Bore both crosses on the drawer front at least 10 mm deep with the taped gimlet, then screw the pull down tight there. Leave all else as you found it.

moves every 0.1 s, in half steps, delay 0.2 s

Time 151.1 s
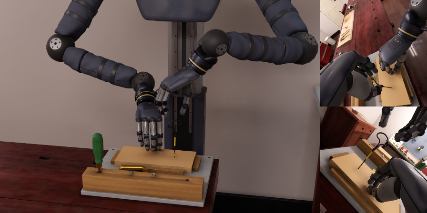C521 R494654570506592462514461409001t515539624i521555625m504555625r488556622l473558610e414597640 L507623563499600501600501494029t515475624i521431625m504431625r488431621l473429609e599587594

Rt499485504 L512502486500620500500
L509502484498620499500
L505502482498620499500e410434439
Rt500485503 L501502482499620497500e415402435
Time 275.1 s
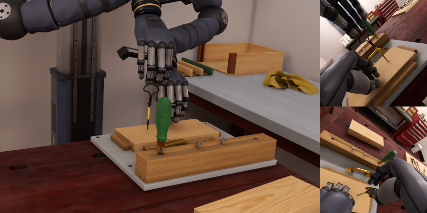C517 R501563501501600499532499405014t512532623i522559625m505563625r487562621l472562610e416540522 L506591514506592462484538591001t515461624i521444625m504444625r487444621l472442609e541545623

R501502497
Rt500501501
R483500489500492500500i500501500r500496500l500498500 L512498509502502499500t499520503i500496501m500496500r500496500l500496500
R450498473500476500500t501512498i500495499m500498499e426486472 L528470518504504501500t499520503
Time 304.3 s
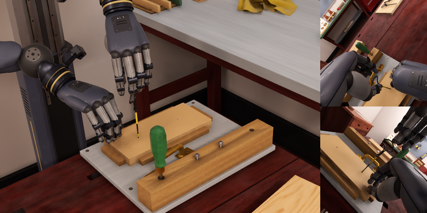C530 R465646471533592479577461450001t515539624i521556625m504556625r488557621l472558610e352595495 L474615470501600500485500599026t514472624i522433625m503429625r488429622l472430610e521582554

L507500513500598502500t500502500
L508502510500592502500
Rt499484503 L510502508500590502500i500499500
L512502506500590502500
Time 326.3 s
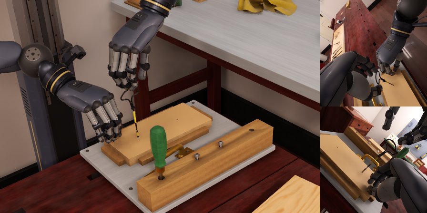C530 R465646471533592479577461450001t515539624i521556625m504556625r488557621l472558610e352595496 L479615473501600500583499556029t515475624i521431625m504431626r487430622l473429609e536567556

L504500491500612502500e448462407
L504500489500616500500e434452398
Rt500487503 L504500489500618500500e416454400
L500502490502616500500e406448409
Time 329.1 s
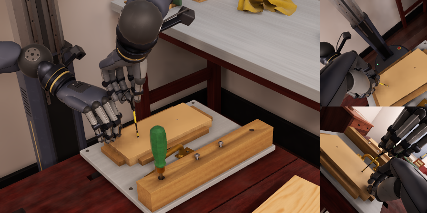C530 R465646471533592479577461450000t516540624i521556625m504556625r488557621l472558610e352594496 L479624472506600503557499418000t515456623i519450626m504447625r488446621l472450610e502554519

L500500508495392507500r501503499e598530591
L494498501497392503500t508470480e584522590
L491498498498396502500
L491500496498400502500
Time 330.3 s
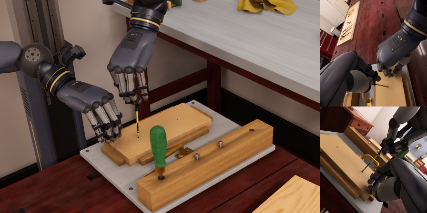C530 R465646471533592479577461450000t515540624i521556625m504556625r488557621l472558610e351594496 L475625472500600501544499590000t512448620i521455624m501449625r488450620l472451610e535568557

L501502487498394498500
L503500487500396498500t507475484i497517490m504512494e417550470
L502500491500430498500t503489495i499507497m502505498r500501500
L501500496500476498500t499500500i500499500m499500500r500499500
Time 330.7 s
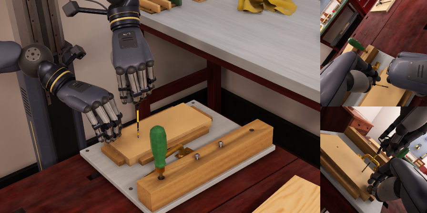C530 R465646471533592479577461450000t515540624i521556625m504556625r488557621l472558610e351594496 L475625470499600500473500596000t512448620i521455624m502449625r488450620l472451610e523582557

L502498500502504500500t499501499i500498500m496499499r500498500l500498500
L502492502502514500500t499503499i500497500m498497499r500497500l500496500
L500478502500526500500t500504500i500496500m499496499r500496500l500495500
L500468502500538500500t501515503i500486501m499491500r500493500l500485500
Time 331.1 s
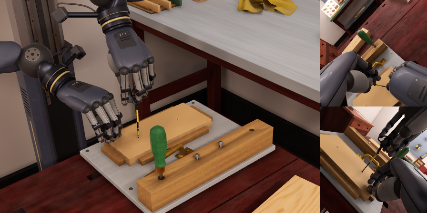C530 R465646471533592479577461450000t515540624i521556625m504556625r488557621l472558610e352594496 L475624470500600500457500590000t512449620i522453624m502447625r488448620l472450610e516585554

L500456502500544500500t503525504i501480502m501487499r499482501l499479500
L501452504500548500500t504517504i500485502m502491499r499490502l500493500
L502468508500570500500t502512502i499491501m503494500r500493501l501494499e558452510
L502490510502596502500i499495500r500497500l501497499e567438514
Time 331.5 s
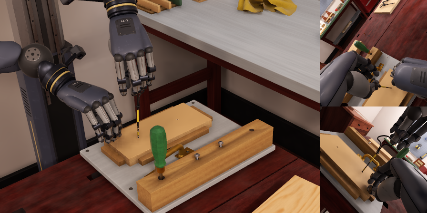C530 R465646471533592479577461450000t515540624i521556625m504556625r488557621l472558610e351594496 L475616470500600500484500599016t513468623i522438625m501434625r487436621l471432610e523580555

L506500509502602502500
Rt500487503 L508500506500594502500r500498500
L508502506500588502500t501501500
L507502505500588502500e510460473
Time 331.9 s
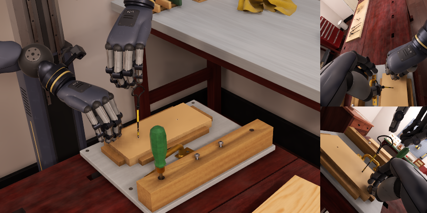C530 R465646471532592479577461450000t515540624i521556625m504556625r488557621l472558610e351595496 L476614473501600500549499587028t514474624i521431625m504431625r487431621l472429609e535569557

L509502502500588502500
L510502500500592502500
L512502499502602502500
L510500500500596500500
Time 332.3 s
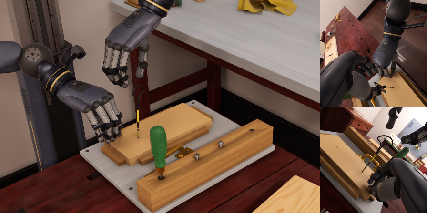C530 R465646471533592479577461450000t515540624i521556625m504556625r488557621l472558610e351595495 L477614474501600500592500540029t515475624i521431625m504431625r487431621l472429609e538560551

L504500499500558500500
L502502500500520500500
hold
hold
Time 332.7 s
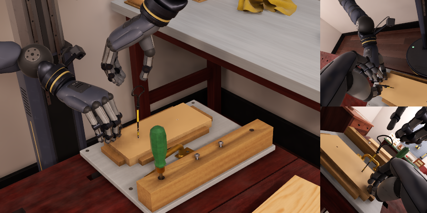C530 R465646471533592479577461450000t516540624i521556625m504556625r488557621l472558610e351595495 L478614474500600500599500487029t515475624i521431625m504431625r487431621l472429609e530558540

hold
L510524492497510507500
L518546488495518513500t500497500i500504500m500503500r500504500l500504500
L512552491496514511500t500496500i500509500m500510500l500505500
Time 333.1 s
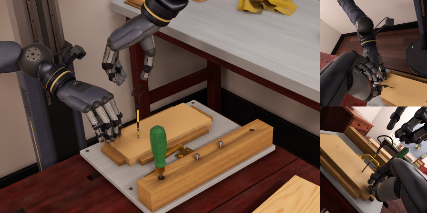C530 R465646471532592479577461450000t515540624i521556625m504556625r488557621l472558610e351595495 L479614474499600499599500486029t515475624i521431625m504431625r487431621l472429609e530558540

L503542495497506505500i500504500m500504500r500505500l500505500
L500528498t500497500i500505500m500505500r500505500l500505500
L500518498500500500500t500497500i500505500m500505500r500505500l500505500
L502508498500498500500t500497500m500505500r500505500l500505500
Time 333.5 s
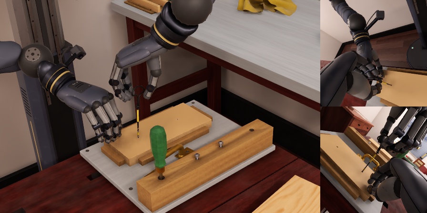C530 R465646471532592479577461450000t515540624i521556625m504556625r488557621l472558610e351595495 L481624473493600497597506477019t515471624i521437625m504437625r487435621l472434609e526563539

Lt500497500i500505500m500505500r500505500l500505500
Rt500486503 L502500500502496500500t500496500i500505500m500505500r500505500l500505500e504494501
Li500505500m500505500r500505500l500505500e504494501
L502502498500496500500t499496500i500506500m500505500r500505500l501505500
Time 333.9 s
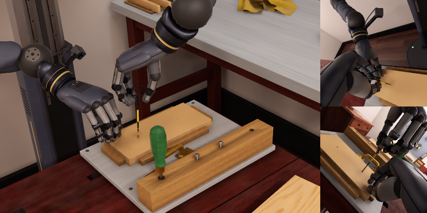C530 R465646471533592479577461450000t515540624i521556625m504556625r488557621l472558610e351595495 L481625473493600497597506478010t516468624i521443626m504443625r487442621l472440609e525564539

L502502498500496500500t499496500m500504500r500505500l501505500
L502504498500496500500t500496500
L500508498500490500500t500496500
L498510498503454497500t500496500
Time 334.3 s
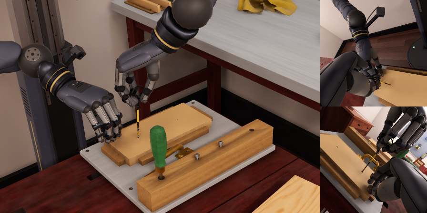C530 R465646471533592479577461450000t515540624i521556625m504556625r488557621l472558610e351595495 L481625473493600497598506481000t515463624i521448626m504449625r487448622l473446609e526564540

L496510499509416494500t501494498i499506498m500502499r500504500l500504500
L494506501507406494500t502483493i499511495m501505497e545504562
L490502502505410495500t504474487i498516493m501507496
L488500501503416495500t505469483i498517491m501508496e522508542
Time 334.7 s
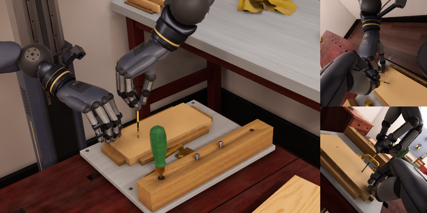C530 R465646471533592479577461450001t515540624i521556625m504556625r488557621l472558610e351595495 L480627473498600499597503523000t514461624i521451625m504451625r487451622l473449609e530566547

L487500499502418498500t507468482i497517491m501509496e509520539
L489498496500420500500t508467480i497519489m500509495e497528533
L491498496500418502500e484542530
Rt500487503 L489498498498412502500t507466478m497510494
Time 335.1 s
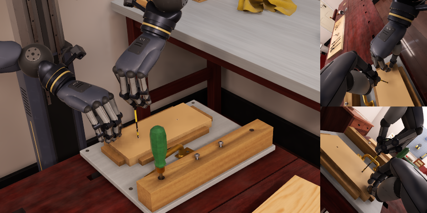C530 R465646471533592479577461450001t515540624i521556625m504556625r488557621l472558610e351594495 L479627473501600500566499575000t513455622i521455624m507452624r487453622l473451609e536567556

L489498496498406500500
L490498492498400500500
Rt501488503 L491498488498394500500t507466479
L493498485500390500500m499511494e404552464
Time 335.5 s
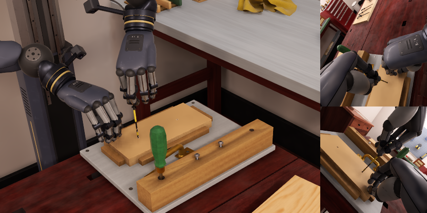C530 R465646471532592479578462450001t515540624i521556625m504556625r488557621l472558610e351594495 L477627473500600501506499600000t514455622i521455624m507452624r487453622l473451609e529579562

L497498486500388500500e397538452
L501498485500390498500e392526447
L502498489499408496500t506479490i498511495m502506497e407514453
Lt502497499i500501500m502501500
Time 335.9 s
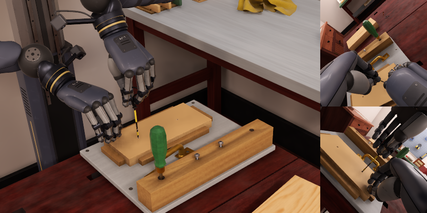C530 R465646471533592479577461450000t515540624i521556625m504556625r488557621l472558610e351594496 L476627471499600500432499573000t512454621i521456623m502453624r487453622l473451609e510590556

L504494499502492498500t501502500i500498500m501498500r500499500l500499500
L504490501502508498500t501503500i500497500m500497500r500497500l500497500
L504480501500518498500t502503500i500496500m500496500r500495500l500496500
Rt500487503 L502466502500530500500t502505500i501491500m501492500r500492500l499493500
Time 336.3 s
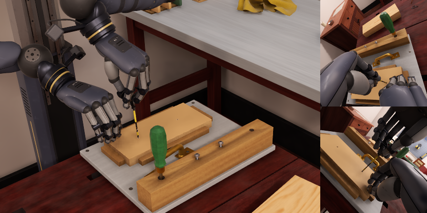C530 R465646471533592479577461450000t516541624i521556625m504556625r488557621l472558610e351594496 L476627471500600500414500551000t511457622i521454624m504451624r487452621l473451609e498592550

L500454502500540500500t503516501i502477499m501481501r500483500l498483501
Rt500486503 L500448502500544500500t504526501i500469497m501478499r500480501l499480501
L503458503502554500500t504512502i499489500m500494500r500493500l500493500
L505480505502580500500t501504501i498497502m500499500r500495500l501495499e580470529
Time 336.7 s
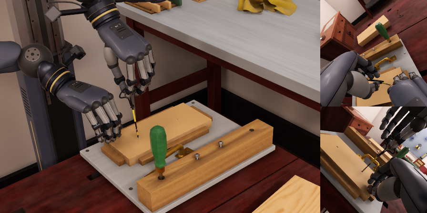C530 R465646471533592479577461450000t515540624i521556625m504556625r488557621l472558610e351594496 L476619471500600499429501570016t513469623i523440624m504436625r487439621l471438610e505590552

L506498507502602500500t500495500i499505502m500504500l501498499e598458541
L508504506500610502500e595450540
L509502504500610502500
Rt500486503 L509502502500606502500
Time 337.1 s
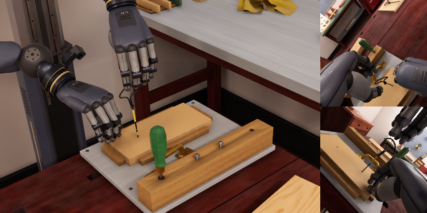C530 R465646471533592479577461450000t515540624i521556625m504556625r488557621l472558610e352594496 L476615473501600500484500599031t515477624i521431626m504431625r487431622l472430609e520584557

L510502500500600502500
L510502498500594502500
L509500496500590502500
L509500494502590502500
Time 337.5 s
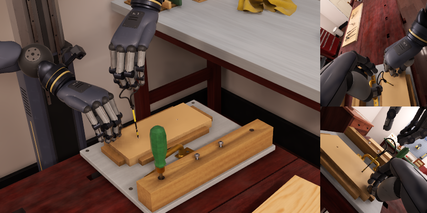C530 R465646471533592479577461450000t515540624i521556625m504556625r488557621l472558610e351595495 L478615473501600500558500582030t515476624i521431626m504431625r487430622l472429609e535571559

L509502494502594502500
L506502492500600502500
L505502493500606502500e452466414
L504500491500610500500
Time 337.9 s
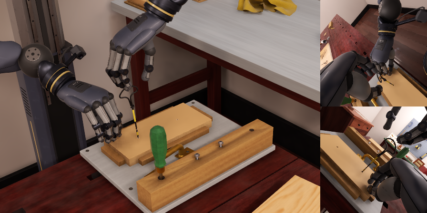C530 R465646471532592479577461450000t515540624i521556625m504556625r488557621l472558610e351595495 L480615473501600500596499527030t515476624i521431626m504431625r487430622l472429609e534564550

L506500488500612500500
L500502490502612500500e412456409
L500502490502612498500e407446416
L502500489500600498500e416456439
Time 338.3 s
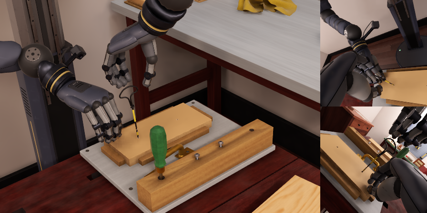C530 R465646471533592479577461450001t515540624i521556625m504556625r488557621l472558610e352594496 L480615471499600500585500448030t515476624i521431626m504431625r487430622l472429609e521557532

L501500494500558498500
hold
L504502501500502500500
Rt499485503
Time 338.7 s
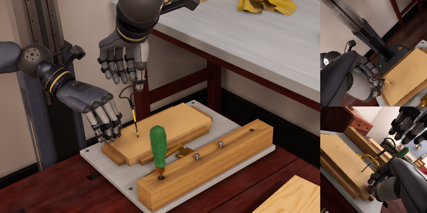C530 R465646471533592479577461450000t516540624i521556625m504556625r488557621l472558610e352595496 L479615470500600500544500410030t515476624i521431626m504431625r487430622l472429609e506549519

hold
hold
L494514510498500490500
L488528521496500482500t500497500i500505500m500504500r500505500l500504500
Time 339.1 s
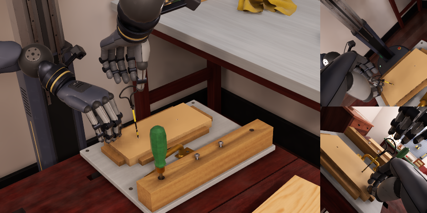C530 R465646471533592479577461450001t515540624i521556625m504556625r488557621l472558610e351594496 L480615470500600500544500410030t515476624i521431626m504431625r487430622l472429609e506549519

L493536516497500486500t500490500i500506500m500505500l500505500
Rt499486503 L501536504499500494500t500497501i500506500m500505500r500505500l500505500
L503528497t500497500i500506500m500505500r500506500l500505500
L501516496t500497500i500506500m500505500r500505500l500505500
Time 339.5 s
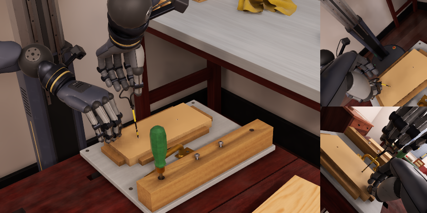C530 R465646471533592479577461450001t515540624i521556625m504556625r488557621l472558610e352595496 L479620473509600498544494410020t515470624i521436626m504435625r487435622l472433609e507551520

L502506498500498500500t500495500i500506500m500505500r500506500l500505500
Li500507500m500505500r500506500l500505500
L502502500500496500500t500496500i500507500m500505500r500506500l500505500
Lt500495500i500506499m500505500r500501499l500505500
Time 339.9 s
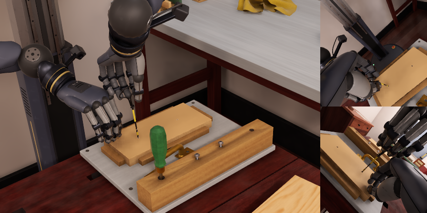C530 R465646471533592479577461450001t515540624i521556625m504556625r488557621l472558610e352595496 L479623473509600498544494410010t515467624i521443626m504441625r487441622l472439609e506553520

Rt500487503 L500500498500496500500t500495500m500505500l501505500
Lt500495500m500505500l501504500
L502502498500496502500t500498500m500500499l500505500
L502506500498488502500t501489496i500506498m500502498l500506500
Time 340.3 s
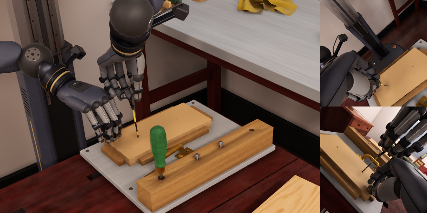C530 R465646471533592479577461450001t515540624i521556625m504556625r488557621l472558610e352595496 L479623473509600498546494412000t515463625i521450625m504446626r487443621l472445609e506553520

L502508502497452505500t502481492i499511496m500505497r501502500
L503508505496412509500t503476488i498513494m500507496r501502499e575524553
L505504505496390511500m500506497e592528573
L505502503498386511500t504479490i499515493r500502499
